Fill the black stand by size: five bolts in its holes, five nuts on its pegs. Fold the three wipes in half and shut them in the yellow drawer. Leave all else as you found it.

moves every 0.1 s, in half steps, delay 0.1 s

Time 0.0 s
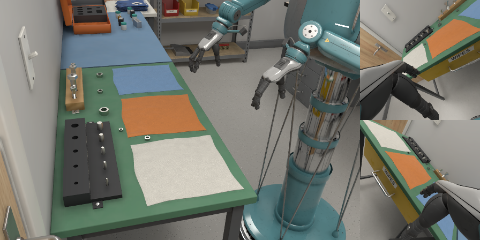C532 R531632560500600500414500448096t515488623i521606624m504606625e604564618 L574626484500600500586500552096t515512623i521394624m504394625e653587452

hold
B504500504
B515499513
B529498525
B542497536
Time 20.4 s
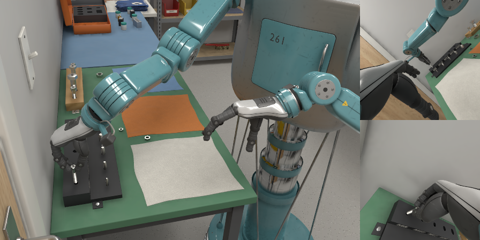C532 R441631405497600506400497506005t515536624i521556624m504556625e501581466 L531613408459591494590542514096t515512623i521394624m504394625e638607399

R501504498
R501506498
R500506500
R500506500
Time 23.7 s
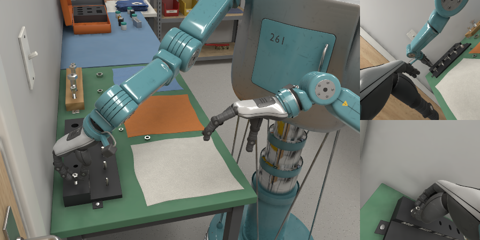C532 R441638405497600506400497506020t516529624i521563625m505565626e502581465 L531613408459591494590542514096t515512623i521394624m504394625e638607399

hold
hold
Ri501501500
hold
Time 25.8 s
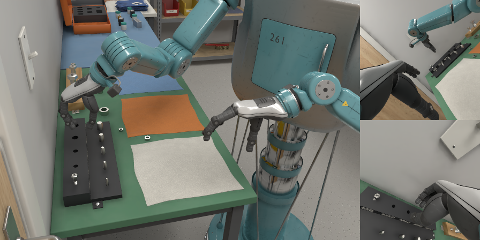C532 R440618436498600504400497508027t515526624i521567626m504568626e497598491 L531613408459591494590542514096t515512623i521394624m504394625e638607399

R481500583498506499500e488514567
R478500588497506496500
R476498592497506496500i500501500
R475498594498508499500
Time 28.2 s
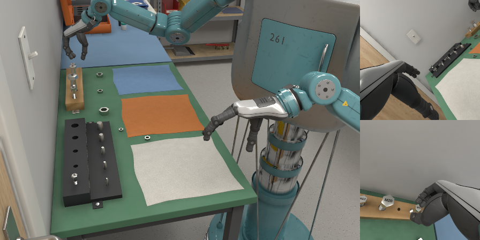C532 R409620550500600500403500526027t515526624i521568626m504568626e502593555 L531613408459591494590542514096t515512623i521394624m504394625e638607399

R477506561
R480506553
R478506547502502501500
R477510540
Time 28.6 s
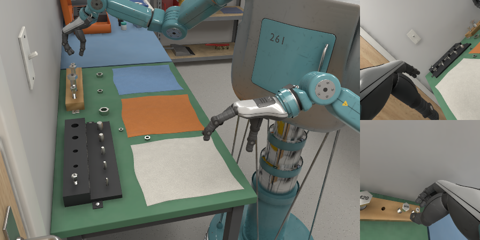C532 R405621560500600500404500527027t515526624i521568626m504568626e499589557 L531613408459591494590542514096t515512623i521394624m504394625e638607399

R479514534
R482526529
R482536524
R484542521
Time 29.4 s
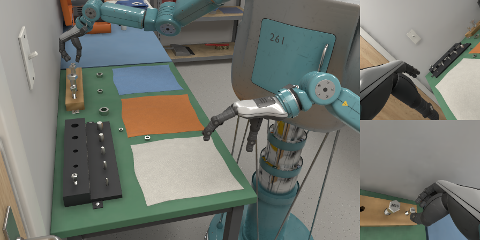C532 R399632568500600500404500527027t515526624i521568626m504568626e494586555 L531613408459591494590542514096t515512623i521394624m504394625e638607399

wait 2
R500502500
R500506500
R500510500
R500510500
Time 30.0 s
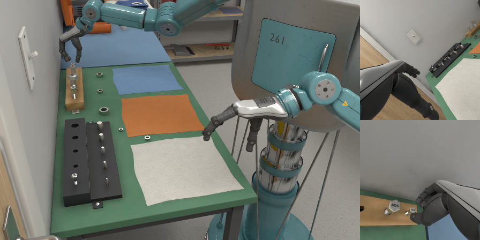C532 R399633568500600500404500527027t515526624i521568626m504568626e494587555 L531613408459591494590542514096t515512623i521394624m504394625e638607399

R500512500
R500512500
R500512500
R500510500
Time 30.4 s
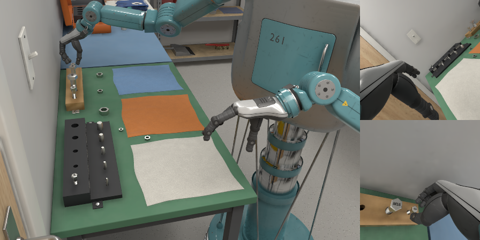C532 R399635568500600500404500527027t515526624i521568626m504568626e494587554 L531613408459591494590542514096t515512623i521394624m504394625e638607399

R500510500
hold
hold
R500500500
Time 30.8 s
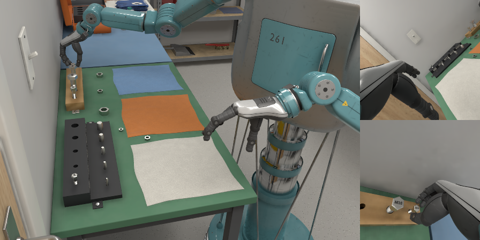C532 R399636568500600500404500527027t515526624i521568626m504568626e494587554 L531613408459591494590542514096t515512623i521394624m504394625e638607399

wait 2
Rt500505500i500494500m500494500
hold
Rt500505500i500494500m500494500
Rt500504500i500493500m500494500
Rt500504500i500494500m500494500
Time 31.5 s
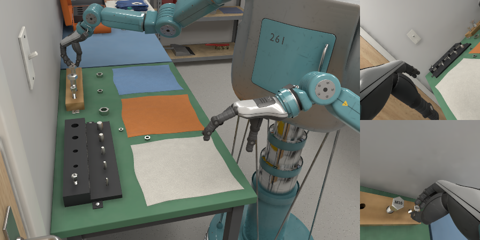C532 R399636568500600500404500527015t515531625i522561626m504561626e494587554 L531613408459591494590542514096t515512623i521394624m504394625e638607399

Rt500502500m500494500
Rt500500499i499499499m500494499
Rm500494499
Rt501509498i499493498m500498499
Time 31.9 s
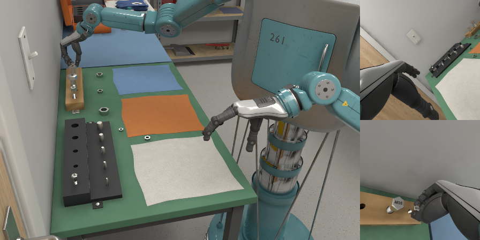C532 R399636568500600500404500527012t515530625i521559626m504555626e494587554 L531613408459591494590542514096t515512623i521394624m504394625e638607399

Rt501516496i500489497m500498498
Rt501516496i500488497m500498498
Rt501513496
hold
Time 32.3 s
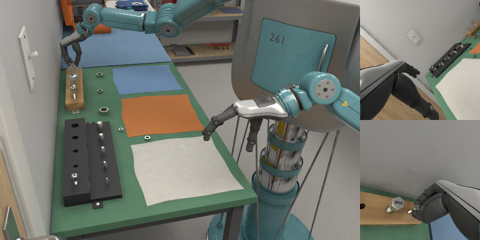C532 R399636568500600500404500527007t514534624i522558626m504553624e494587554 L531613408459591494590542514096t515512623i521394624m504394625e638607399

hold
R500498500
R500494500
R500490500
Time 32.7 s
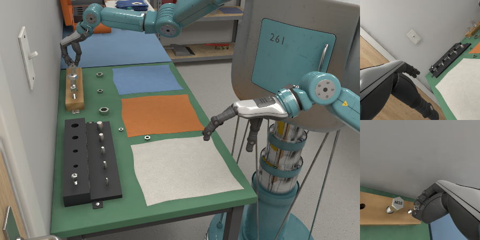C532 R399636568500600500404500527007t514534624i522558627m504553624e494587554 L531613408459591494590542514096t515512623i521394624m504394625e638607399

R500488500
R500486500
R500486500
R500488500
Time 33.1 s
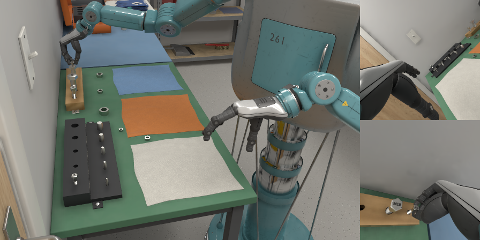C532 R399634568500600500404500527007t514534624i522558627m504553624e494587555 L531613408459591494590542514096t515512623i521394624m504394625e638607399

R503488499
R503488499
R500488500
R500488500t503512497i498488495
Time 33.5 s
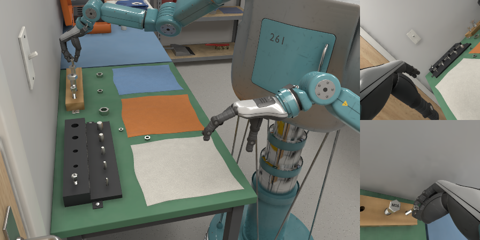C532 R399631568500600500404500527007t514534624i522558627m504553624e495587555 L531613408459591494590542514096t515512623i521394624m504394625e638607399

R500488500
hold
hold
hold
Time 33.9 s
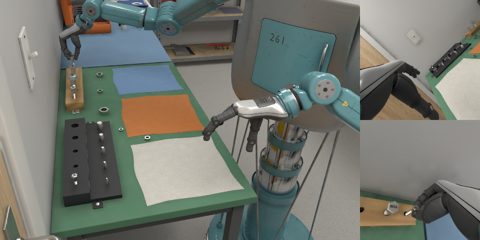C532 R399629568500600500404500527007t515533625i521558626m504552624e495586556 L531613408459591494590542514096t515512623i521394624m504394625e638607399

R508482502
R517464503
R525460500
R531468494
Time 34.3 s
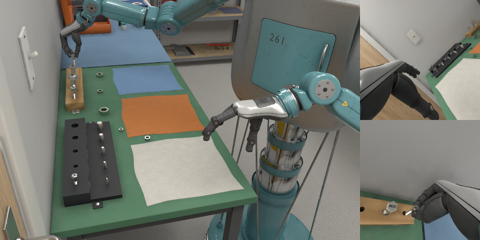C532 R401625568500600500404500527007t515533625i521558626m504552624e497587558 L531613408459591494590542514096t515512623i521394624m504394625e638607399

R539474483
R546478471t503515495i499487495
R547486457t503517494i499486494
R542492450t503519493i499485494m500498499e530522503
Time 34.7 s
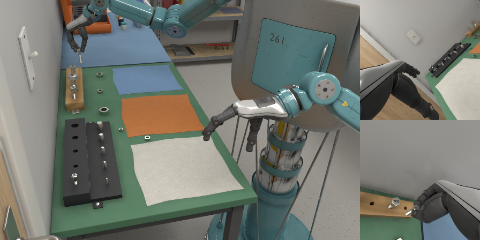C532 R411619563499600500404499527007t515533624i521558626m504552624e504592559 L531613408459591494590542514096t515512623i521394624m504394625e638607399

R537498443t503518494
R535500437499498497500i499484494
R533500434
R533500429498496499500
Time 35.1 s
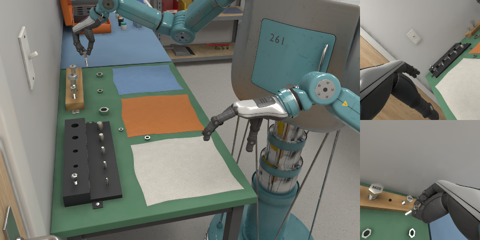C532 R419619550500600500404500526006t514534624i523558626m504552624e509596558 L531613408459591494590542514096t515512623i521394624m504394625e638608399

R530500425
R531500421500496500500
R530500418500496500500
R527500414500494500500
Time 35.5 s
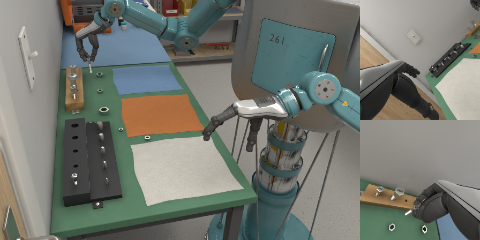C532 R425619534499600500403499524005t514535624i523558626m504552624e510600554 L531613408459591494590542514096t515512623i521394624m504394625e638608399

R527500412498494499500
R526500409499494497500
R523500405500494500500t505517494i497483493
R522500404500494500500
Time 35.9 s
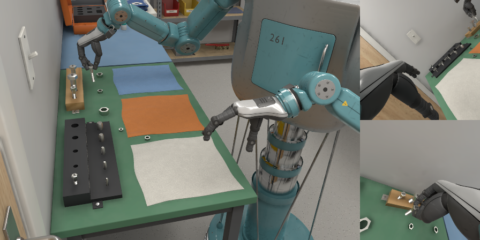C532 R430619517500600500402500520005t514535624i523558626m504552624e508603548 L531613408459591494590542514096t515512623i521394624m504394625e638608399

R522500404498494499500
R520500403498494499500
R518500402500494500500
R515500403500494500500e475500447
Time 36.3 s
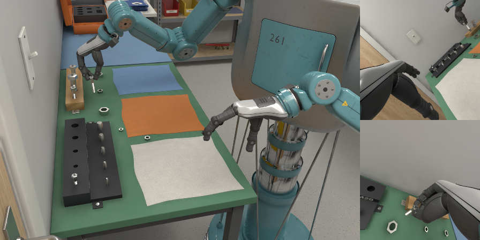C532 R434619497500600500401500516005t515535624i522559626m504551624e504605537 L531613408459591494590542514096t515512623i521394624m504394625e638608399

R515500403498494499500
R514500405498494499500t505517494m501500500
R513500407
R511500407500496500500
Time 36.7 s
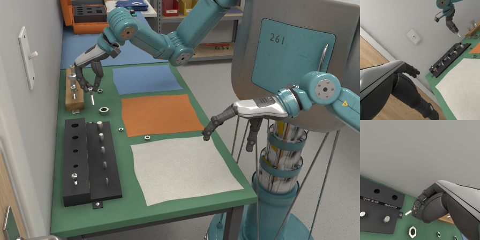C532 R437619477500600500401500512006t515534624i522559626m504552624e500605524 L531613408459591494590542514096t515512623i521394624m504394625e638607399

R510498412500496500500
R509498415
R508500417
R506502421497498501500
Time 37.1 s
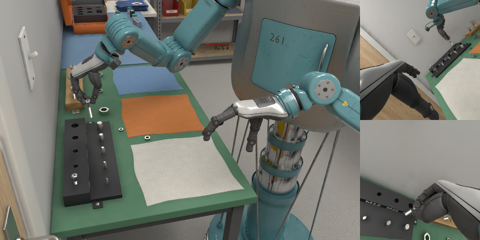C532 R439619457500600500401500511006t516534624i522559626m505552624e498603510 L531613408459591494590542514096t515512623i521394624m504394625e638607399

R502502423
R499504424
R495508426500500500500
R492510429
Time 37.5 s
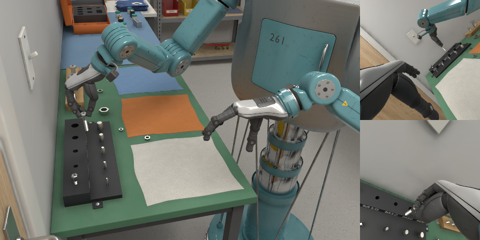C532 R439620442500600500400500510006t516534624i522559626m505552624e497600497 L531613408459591494590542514096t515512623i521394624m504394625e638607399

R492512433
R493514439
R495516447
R496518454
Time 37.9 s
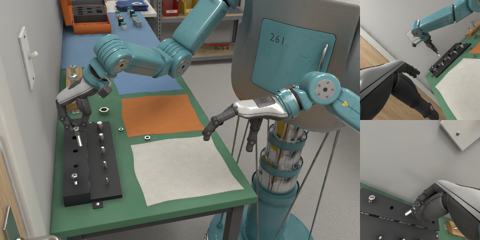C532 R437622429500600500401500510006t516534624i522559626m505552624e497595486 L531613408459591494590542514096t515512623i521394624m504394625e638607399

R497522460t503517494i498482493m499501501
R498524467
R500516479
hold
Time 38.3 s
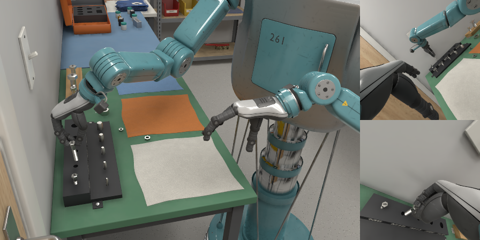C532 R437627421500600500400500510006t515535624i523559626m504552625e498593481 L531613408459591494590542514096t515512623i521394624m504394625e638607399

Rm500499499
hold
hold
R500502500501500503500
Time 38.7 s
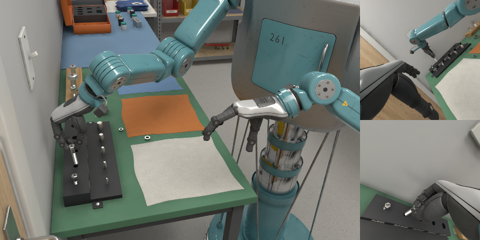C532 R437627421500600500400500510006t515535624i523558626m504552624e498593481 L531613408459591494590542514096t515512623i521394624m504394625e638607399

R501506503500500504500
R501508503499500506500t505517494i497481492m500500501
R501508503499500506500
R501506503502500505500
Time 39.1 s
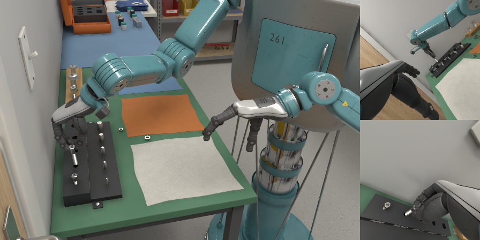C532 R437628421496600499401496510006t515535624i523558626m504552625e499595482 L531613408459591494590542514096t515512623i521394624m504394625e638607399

R501504503502500505500
hold
R502502501
hold
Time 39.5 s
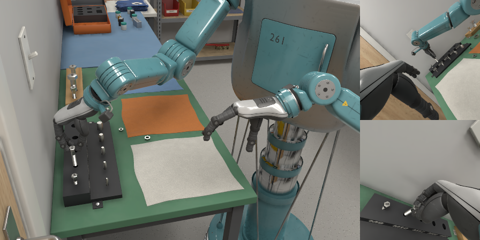C532 R437629422494600500401494510006t515535624i522559626m504552625e500595483 L531613408459591494590542514096t515512623i521394624m504394625e638607399

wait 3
R500500500
R500502500
R500504500
R500504500e494498503
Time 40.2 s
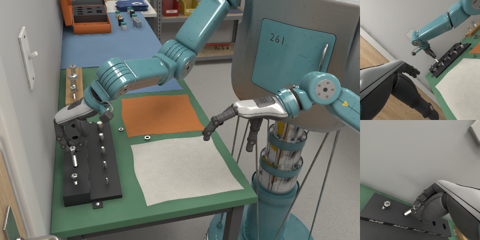C532 R437630422494600500401494510006t515535624i522559626m504552625e500596483 L531613408459591494590542514096t515512623i521394624m504394625e638607399

R500504500e490496506
R500504500e489496508
R500506500e492496507
R500508500e495498504
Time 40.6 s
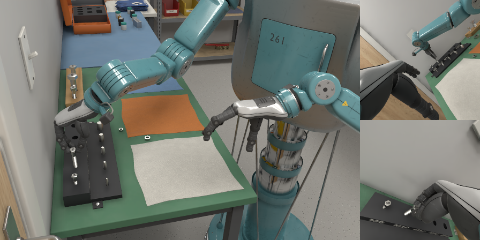C532 R437631422494600500401494510006t515535624i522559626m504552625e498595484 L531612408459591494590542514096t515512623i521394624m504394625e638607399

R500508500e498500503
R500510500
R500510500
R500510500
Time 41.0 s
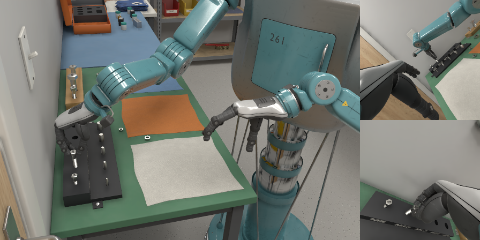C532 R437633422494600500401494510006t515535624i522559626m504552625e498595485 L531613408459591494590542514096t515512623i521394624m504394625e638607399

R500510500
R500510500
R500508500
R500506500
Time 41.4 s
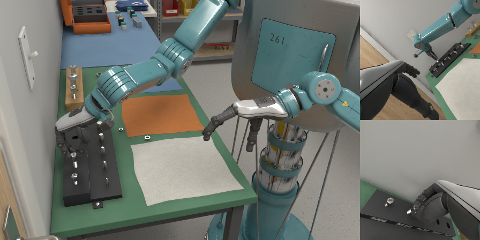C532 R437635422494600500401494510006t515535624i522559626m504552625e498595485 L531613408459591494590542514096t515512623i521394624m504394625e638607399

R500506500
R500506500
R500504500
R500504500
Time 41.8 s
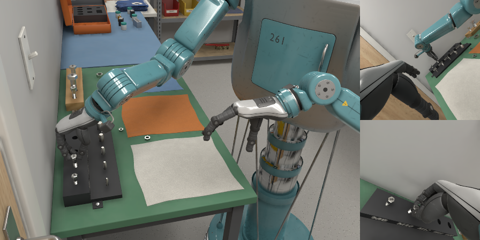C532 R437636422494600500401494510006t515535624i522559626m504552625e498595485 L531613408459591494590542514096t515512623i521394624m504394625e638607399

R500504500
R500506500
R500508500
R500500500
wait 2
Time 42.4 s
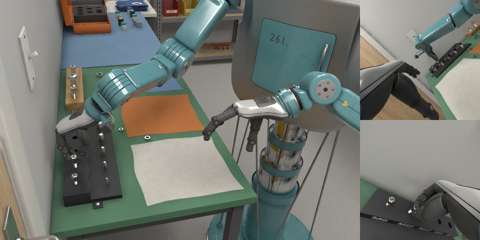C532 R437636421494600500401494510006t515535624i522559626m504552625e499595485 L531613408459591494590542514096t515512623i521394624m504394625e638607399

hold
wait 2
Rt503509497i498489496
Rt500501500i500499500
Rt500499500i500501500m500501500
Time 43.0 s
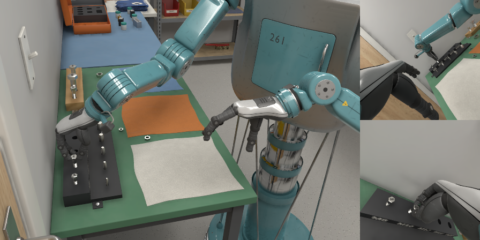C532 R437636421494600500401494510008t515533624i522559627m504552625e498595485 L531613408459591494590542514096t515512623i521394624m504394625e638607399

Rt500499500i500502500m500502500
Rt500498500i500502500m500503500
Rt500498500i500502500m500504500
Rt500492500i500507499m500512500
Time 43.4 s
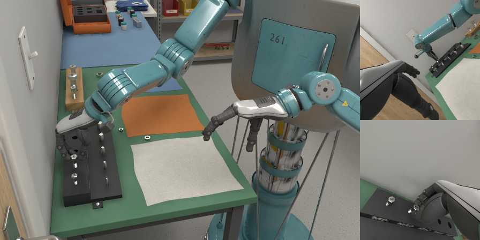C532 R437636422494600500401494510012t515531624i522562627m504555625e499595485 L531613408459591494590542514096t515512623i521394624m504394625e638607399

Rt500492500i499508499m500513500
Rt500495500i499506499m500511500
hold
Ri499500500
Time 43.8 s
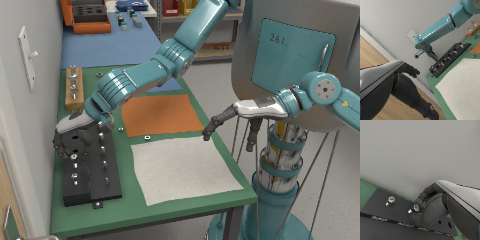C532 R437636422494600500401494510029t515525624i522569625m504568625e499595485 L531613408459591494590542514096t515512623i521394624m504394625e638607399

hold
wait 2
R502482501
R502464501
R502452505
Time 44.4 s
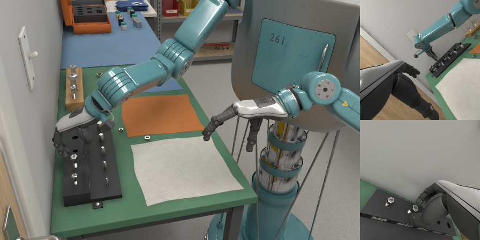C532 R437632422494600500401494510029t515525624i521569626m504569625e498595485 L531613408459591494590542514096t515512623i521394624m504394625e638607399

R504450514
R506448531
R507450545
R504462555
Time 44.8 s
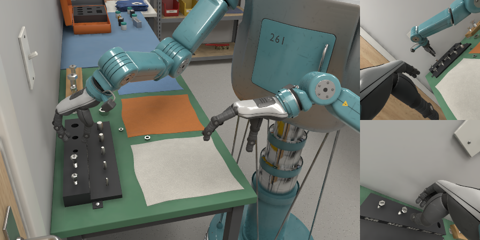C532 R438622427493600500401494510029t515525624i521569626m504569625e496596489 L531613408459591494590542514096t515512623i521394624m504394625e638607399

R501476560501502498500
R496488569
R491494573500504496500
R487496580500506496500
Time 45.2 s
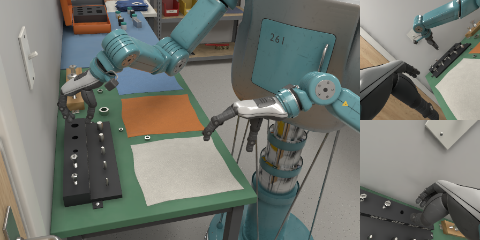C532 R437618443495600499401496512029t515525624i521569626m504569625e495599500 L531613408459591494590542514096t515512623i521394624m504394625e638607399

R483496584501508494500e489504560
R480498589501510494500
R476498592499510493500
R476500592500508496500
